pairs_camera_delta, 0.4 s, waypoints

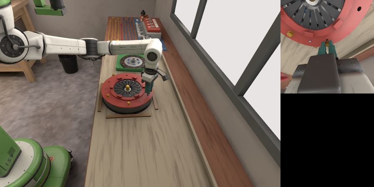R 45 -18 858, -6 74 67, 52 -56 65, 13. Base. Camera 696, 6 -73 -68

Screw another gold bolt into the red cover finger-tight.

position x=-1 y=+8 z=+6 grip=-5 | base forward=+0 left=+0 turn_left=+0.0
